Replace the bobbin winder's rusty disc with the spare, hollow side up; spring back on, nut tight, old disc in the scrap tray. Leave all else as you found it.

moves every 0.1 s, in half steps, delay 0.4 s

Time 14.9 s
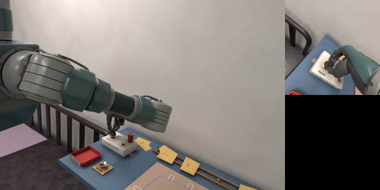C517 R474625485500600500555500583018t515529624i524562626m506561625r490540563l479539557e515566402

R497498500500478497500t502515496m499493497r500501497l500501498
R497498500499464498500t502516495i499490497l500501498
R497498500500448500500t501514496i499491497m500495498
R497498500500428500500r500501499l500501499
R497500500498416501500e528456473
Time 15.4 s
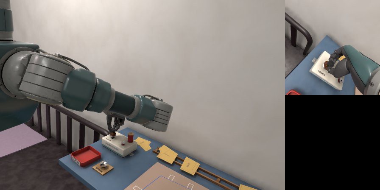C517 R474625485500600501551499586018t515529624i524562626m506561624r490540559l479540554e516565402

R497500500498416501500t501515496i498490497m500494498r499501499l500501499
R497498500500422500500t501517494i498489496m500493497r499501499e516442501
R497498500500428500500t501521493i498487496m500491496
R497498500500436500500r500501499
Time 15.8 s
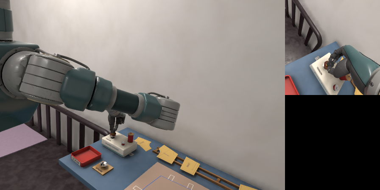C517 R474625485501600500518500598017t516529624i524562626m506561625r490541557l479541552e520561397

R497498500500440500500
R497500500500436500500
R497500500500430500500e484546511
R496498498500426500500
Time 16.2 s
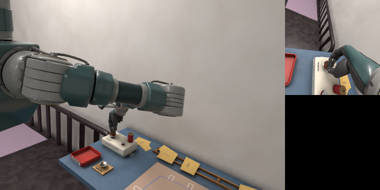C517 R474625485501600500456501590017t515529624i524562626m506560625r490542556l478542551e523550397

R496500498500418500500
R494500499499410498500
R495498496499404498500
R495498496497406500500
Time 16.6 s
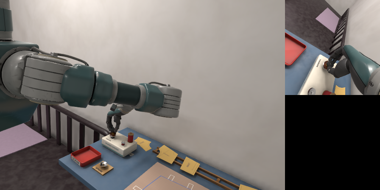C517 R473625486501600500424500566017t515529624i524561626m506560624r490543556l478542551e521552399

R496498498497434500500
hold
Rm499493497
hold
